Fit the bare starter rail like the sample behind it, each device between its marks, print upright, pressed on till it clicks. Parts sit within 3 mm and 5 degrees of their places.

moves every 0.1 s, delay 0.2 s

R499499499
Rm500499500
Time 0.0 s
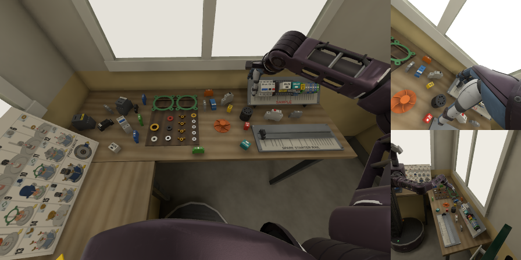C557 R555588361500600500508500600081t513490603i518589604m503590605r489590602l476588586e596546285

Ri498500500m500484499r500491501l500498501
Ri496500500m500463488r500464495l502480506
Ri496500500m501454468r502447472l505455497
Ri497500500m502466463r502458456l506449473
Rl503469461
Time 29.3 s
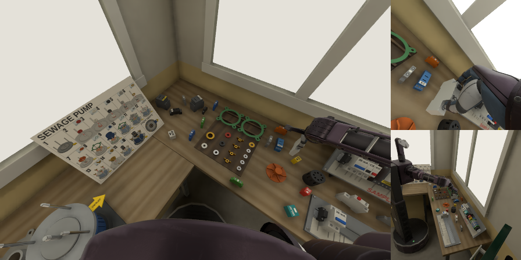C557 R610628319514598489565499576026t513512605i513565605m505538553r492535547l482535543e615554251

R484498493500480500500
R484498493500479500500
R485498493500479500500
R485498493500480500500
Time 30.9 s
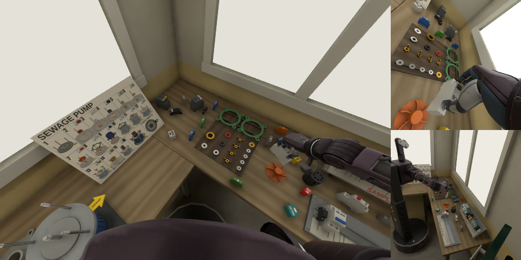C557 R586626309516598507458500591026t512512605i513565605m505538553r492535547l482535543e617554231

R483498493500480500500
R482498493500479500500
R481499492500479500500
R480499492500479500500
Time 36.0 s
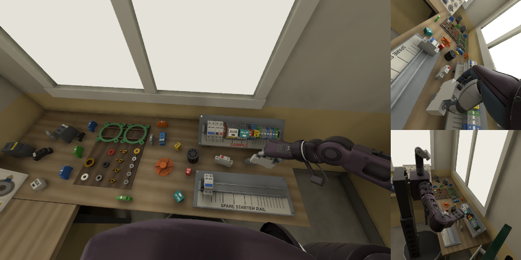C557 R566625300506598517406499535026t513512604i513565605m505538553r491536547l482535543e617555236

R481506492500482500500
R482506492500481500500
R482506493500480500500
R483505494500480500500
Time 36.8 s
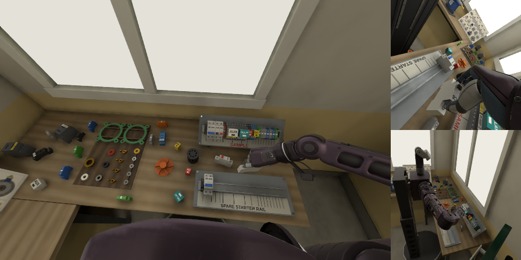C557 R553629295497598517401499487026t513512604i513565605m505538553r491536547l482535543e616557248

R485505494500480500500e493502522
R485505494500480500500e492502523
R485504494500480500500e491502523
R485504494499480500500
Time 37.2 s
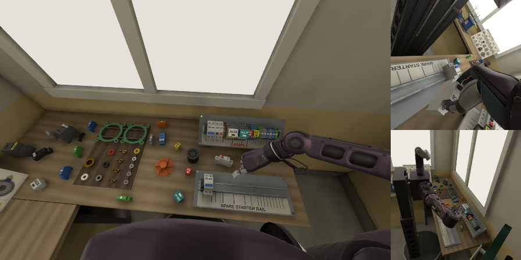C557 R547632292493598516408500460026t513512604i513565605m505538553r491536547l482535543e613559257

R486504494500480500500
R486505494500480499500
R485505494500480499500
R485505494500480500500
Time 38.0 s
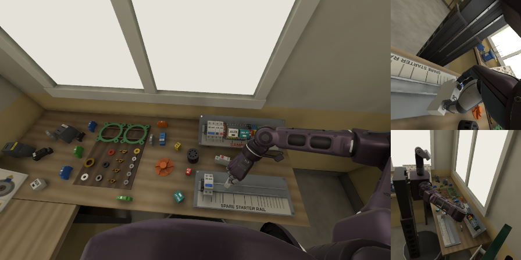C557 R536636287486599510443500418026t513512604i513565605m505538553r491536547l482535543e603563275

R482506492500480499500
R481507492500481500500
R483508493500482500500
R485508494500485500500
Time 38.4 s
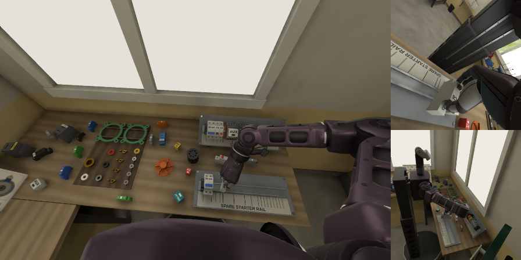C557 R529638285484599505469500405026t513512604i513565605m505538553r491536547l482535543e595565285

R490508496501490500500
R495508497501494500500
R499507499
R500505500
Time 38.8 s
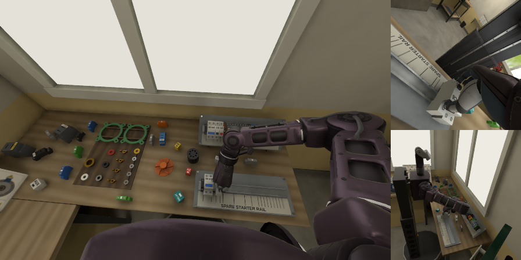C557 R524642282483599502489500401026t513512604i513565605m505538553r491536547l482535543e587568291

R499502500
R499501499
hold
hold
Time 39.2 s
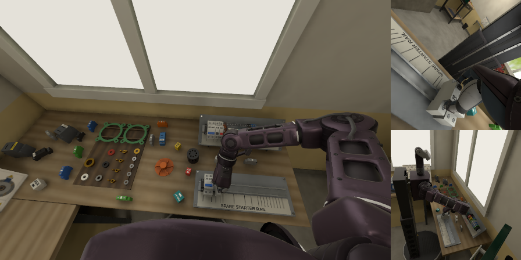C557 R523644282483599502491500400026t513512604i513565605m505538553r491536547l482535543e586570292

hold
R495501500
R492503500
R491503500500499500500
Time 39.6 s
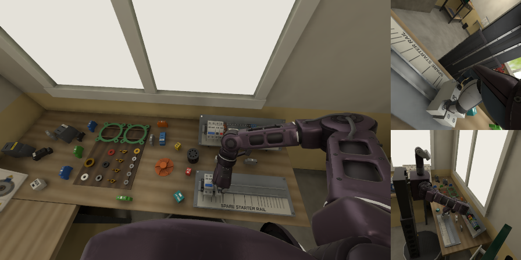C557 R524644282483599502491501400026t513512604i513565605m505538553r491536547l482535543e586570292

R492503500
R495504500e494500504
R497506500
R499506500
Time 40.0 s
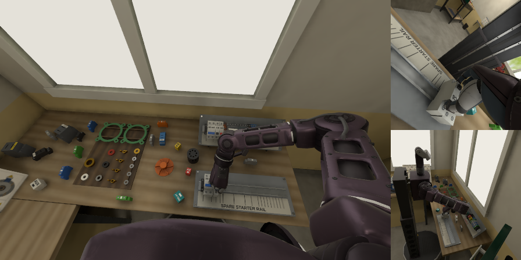C557 R521646282483599502492500400026t513512604i513565605m505538553r491536547l482535543e584571293

R499506499
hold
hold
R500501500
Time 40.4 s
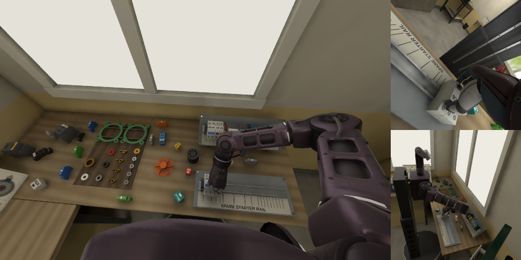C557 R520648282483598502492500400026t513512604i513565605m505538553r491536547l482535543e582572294

hold
hold
R499504500
R499507500
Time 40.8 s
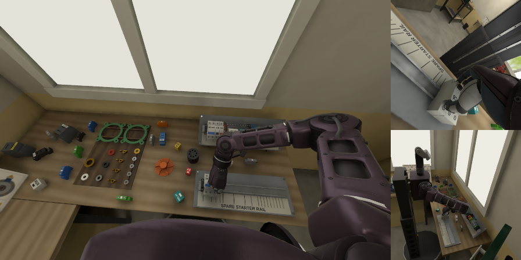C557 R520648283483598502492500400026t512512604i513565605m505538553r491536547l482535543e582572294

R499510500
R499512500
R498514500
R498515501
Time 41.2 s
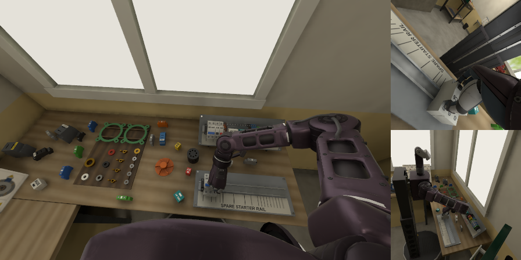C557 R520649283483598502492500400026t512512604i512564605m505538553r491536547l482535543e582573294

R498515501
hold
R499510501
R499506501
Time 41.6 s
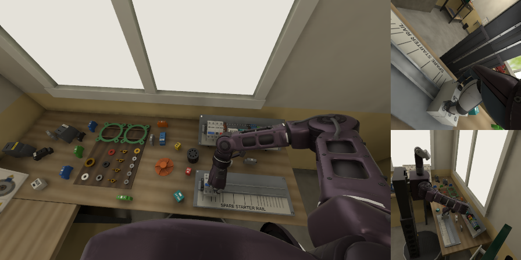C557 R520649283483598502492500400027t512511604i512563604m505538553r491536547l482535543e582573295

R499502501
R499500501
R499498500
R499497500t501515498
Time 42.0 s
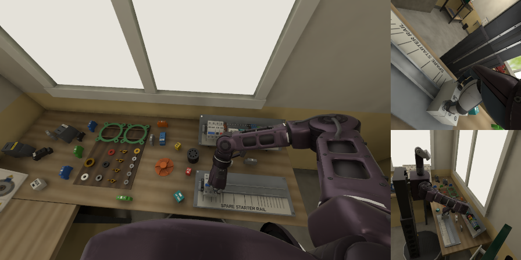C557 R520649282483599501492500400026t512512604i512564605m505538553r491536547l482535543e582573294

hold
hold
Ri502483497
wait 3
R500497499
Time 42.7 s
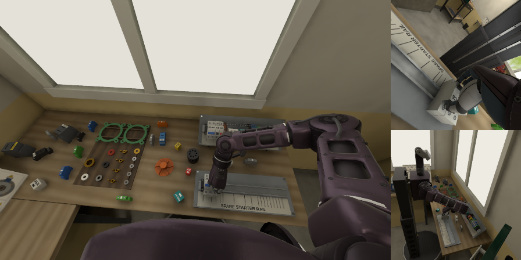C557 R520648282483598502492500400026t512512604i513564605m505538553r491536547l482535543e582573294

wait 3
R499499500t500508499i500491499
Rt500501500i500501500
Rt500498500i500502500
R499497500t500496500i500504500
R499488499t500490500i500510500m500499502r500500501l500500501
R499480500t500487500i500514500m500500505r500500503l501498502
R501477503500503500500t500490500m500500505r500499504l500498504
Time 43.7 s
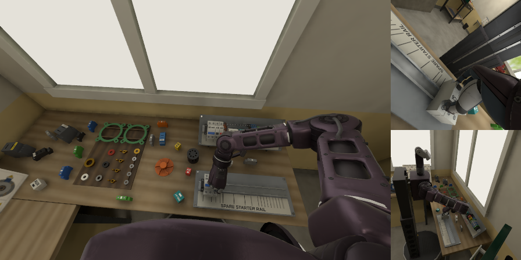C557 R520648283483598502492500400030t512510604i513568606m505538553r491536547l482535543e583572294

R503481507500506500500t500496500i500504500m500500505r500498506l500499503e508486498
R504487509500511500500m500500504
R504493511500516500500m500500504l501500501
R504497511500519500500m500500502l501500501
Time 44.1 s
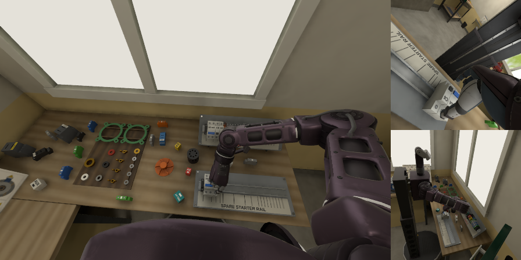C557 R521640284483598503488501401049t512498605i513581606m505537559r491535552l482533546e585567293

R505499511500520500500r500500501l500500501
R504501510500520500500l500500501
R504501510500520500500l500500501
R503501509500519500500l501500501
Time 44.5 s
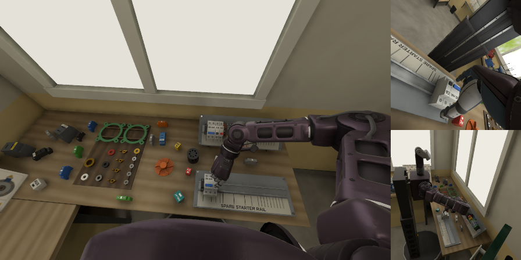C557 R523638288484598507465501406048t512498605i513580606m505537562r491534555l482533548e591566289

R503501509500519500500l501500501e511496490
R503502508500520500500l500500501
R504502508500520500500l500500501
R503502508500520500500
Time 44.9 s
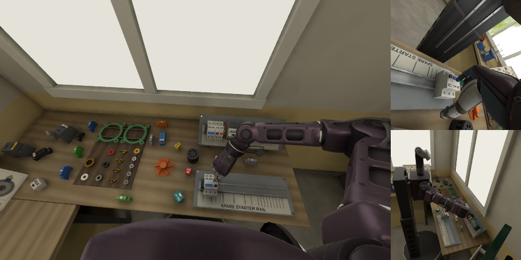C557 R525638293486598510441500419048t512498605i513580606m505537562r491534555l482533549e596566284

R503501509500519500500
R503501508500519500500
R503501508500519500500
R503501508500520500500
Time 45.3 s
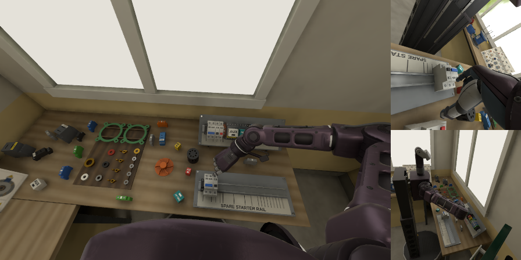C557 R526639296489599514421500438048t512498605i513580606m505537562r491534555l482533550e599565280

R503501508500520500500e506495493
R503501508500520500500
R503501509500519500500
R503501509500519500500
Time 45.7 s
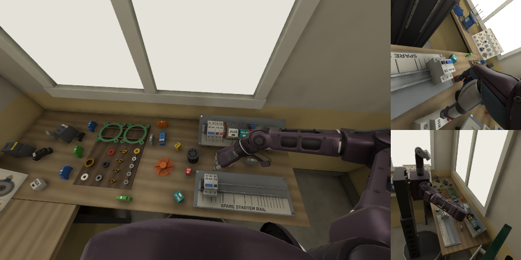C557 R528640300493599516408500462048t512498605i513580606m505537562r491534555l482533550e602565277

R503501509501520500500
R503501509501520500500
R503502510500520500500
R503502511500520500500
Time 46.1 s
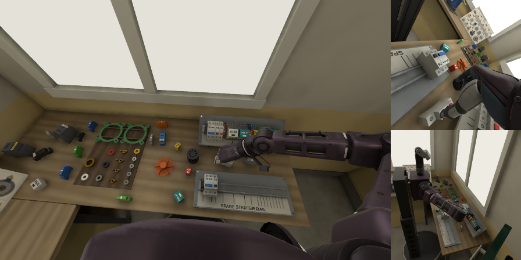C557 R530640304498599517401500488048t512498605i513580606m505537562r491534555l482533550e604564274

R504502511500519500500
R504502510500518500500
R503503509500515500500
R502506506500511499500
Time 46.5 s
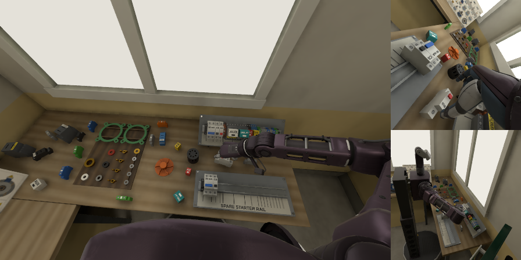C557 R532641308502598517401500515048t512498605i513580606m505537562r491534555l482533550e605567271

R501507503500507499500
R499506500
R499503500
hold
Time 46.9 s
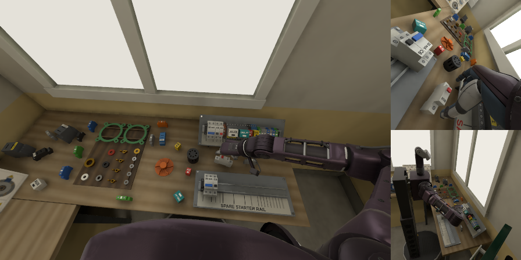C557 R533643311506599516405500531048t512498605i513580606m505537562r491534555l482533550e605571269

hold
hold
R499507499
R499513499
R499517500
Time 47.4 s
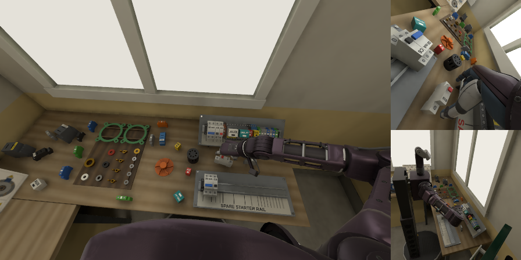C557 R533644311506598516405500532048t512498605i513580606m505537562r491534555l482533550e605572269

R499515500
R499512500
R499508499
hold
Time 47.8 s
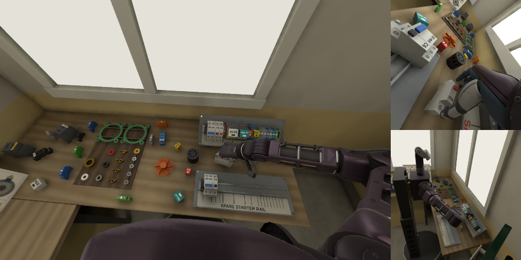C557 R533650311506598516405500532048t512498605i513580606m505537562r491534555l482533550e604575270

hold
hold
Rt500511500i500490500
hold
Rt500510500i500492499
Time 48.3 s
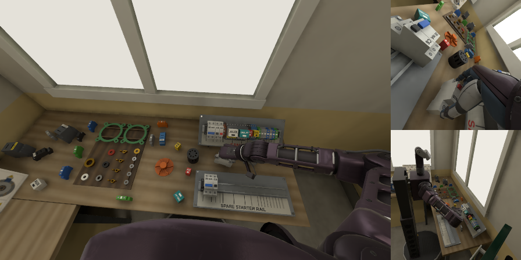C557 R533652311506598516405500532048t512498605i513580606m505537562r491534555l482533550e603576270

Rt500509499i500492499
Rt500509500i500490500
R499500500t500509500i500490500
Rt500501500i500497500
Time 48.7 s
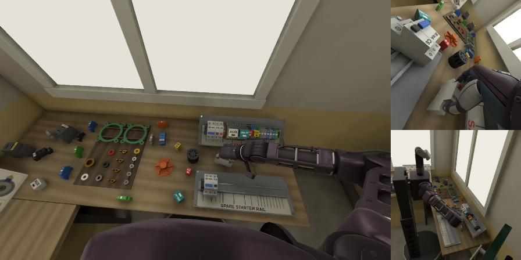C557 R533652311506598516405500532029t512511605i513568605m505537562r491534555l482533550e603576270

Rt501507499i501492499m500500498r500500498l501500499
Rt502514497i502486497m500500497l501500498
Rr500500497
R499494499t501517497i501484497m500500497l501500498
R499484499i501484497r500500498l501500498
R499472499500499500500m500500497r500500498
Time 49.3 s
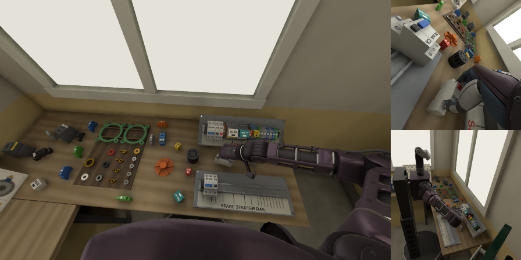C557 R533652311506598516405500532026t513512604i513565605m505537559r491534553l482533548e603576270

R499463497500498500500r500500498l500500498
R498463494500493500500e508473500
R498470492500487500500m500500498r500500498l500500498
R498479492500482500500
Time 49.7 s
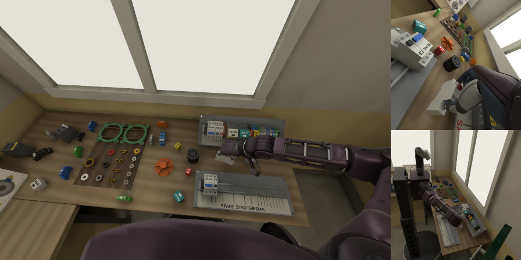C557 R533641310505598517405500530026t513513604i512565605m505537556r492534551l482533545e606571269

R498483492500480500500
R498486491500480500500m500501498r500501498l500501499
R497488490500480500500
R497490489500480500500
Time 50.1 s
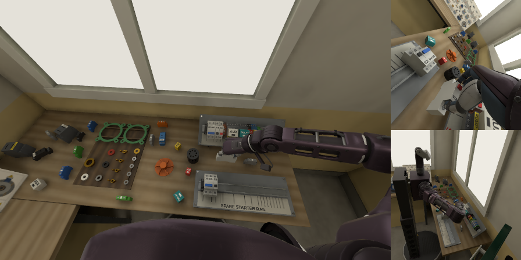C557 R533632307501598518400500506026t513513604i512565605m505537554r492534549l482533544e607561270

R497490489500480500500
R497491489499480500500
R497492489499480500500e497497505
R497494489500480500500e496498506
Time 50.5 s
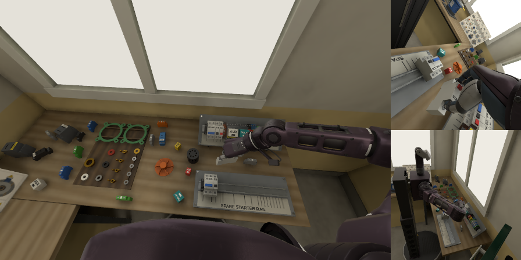C557 R532628303496598517402500479026t513513604i512565605m505538553r492535548l482534543e607558271

R497495489500481500500e496499506
R497495488500481500500e497500505
R497495488500481500500e495500507
R497496488500480500500e496499507
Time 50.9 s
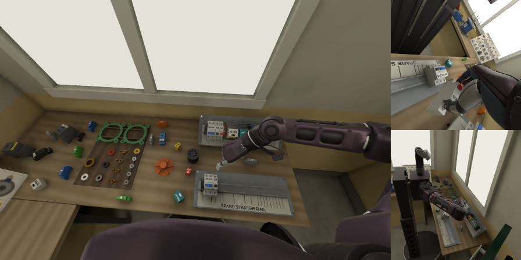C557 R531626298492599515412500453026t513513604i512565605m505538553r492535548l482534543e606557273

R497497488500480500500e495499508
R498498488500481500500
R497499487500481499500
R497500487500480499500t499517497i502484497r500501499l500501500
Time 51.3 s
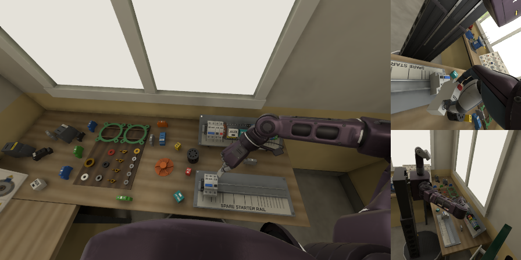C557 R530624293487598513428500431026t513513604i512565605m505538553r492535548l482534543e604557276

R497501487500480500500
R497503487500481500500
R497505488500481500500
R497508488500480499500t502516498r500501500e487504514
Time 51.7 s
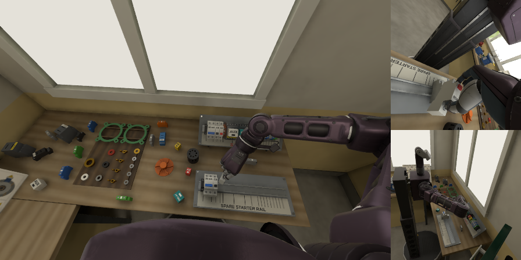C557 R529625288485598509449500414026t511513604i513565605m505538553r492535547l482535543e601558280

R497511490500480499500e486504515
R497514492500481500500e485507514
R498517493500481500500e485509513
R499522494500484500500e486512511
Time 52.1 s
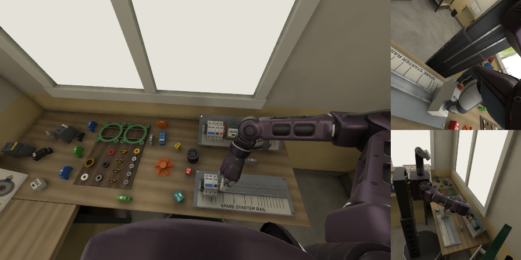C557 R528629284484599505474500403026t511513604i513565605m505538553r492536547l482535543e596559285

R499530496500491500500e488517507
R499530498500497500500
R499523499
R499513499
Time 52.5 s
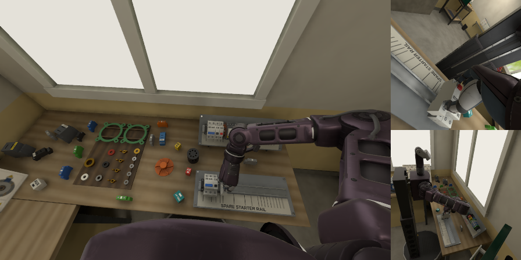C557 R528639282483598501492500400026t511513605i513565605m505538553r492536547l482535543e591564289

R499507499
R499504499
Rt503517497
R499500500
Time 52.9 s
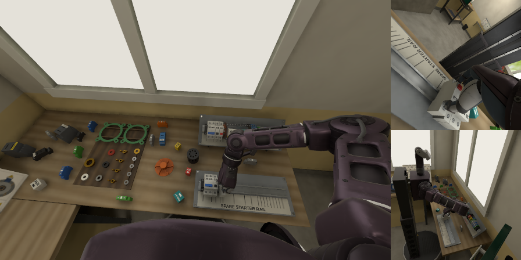C557 R528644282483598501492500400026t511513605i513565605m505538553r492536547l482535543e589569289

hold
hold
hold
R495501499
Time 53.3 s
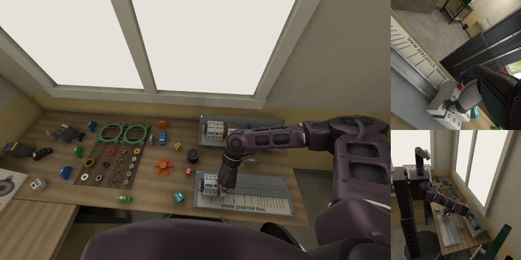C557 R528645282483598501492500400026t513513605i513565605m505538553r492536547l482535543e589569289

R492503500
R491504500500501499500t500516497
R492503500
R495504499
R498505499
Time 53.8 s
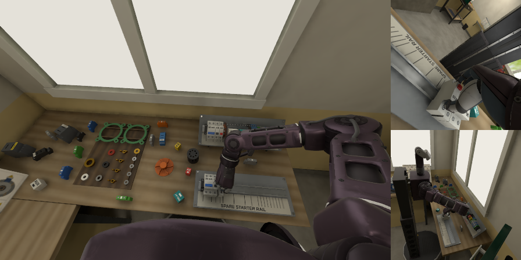C557 R526646282483599501491500400026t513513605i513565605m505538553r492536547l482535543e588570291

R499506499
R499506500
R499504500
hold
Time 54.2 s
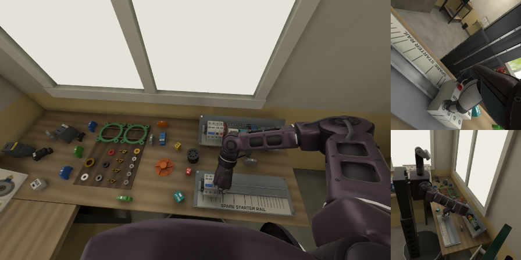C557 R525648282483599502491500400026t512513604i513565605m505538553r492536547l482535543e586572291

hold
R499504500
R499507500
R499509500
R499512500
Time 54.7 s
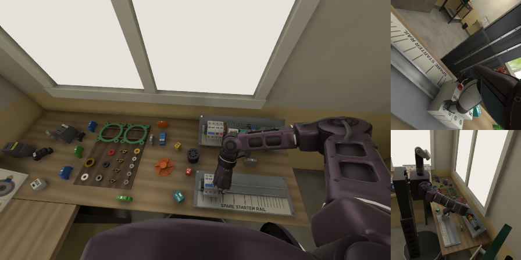C557 R525649282483599501491500400026t511513604i512565605m505538553r492536547l482535543e586572291

R498513501
R498515501
hold
R498514501
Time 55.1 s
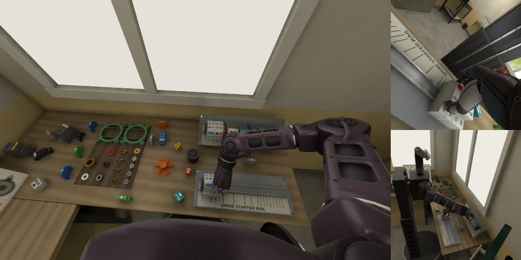C557 R525649283483599501491500400027t511512604i512564605m505538553r492536547l482535543e586573292

R498510501
R499505501
R499502501e499498502
R499500501
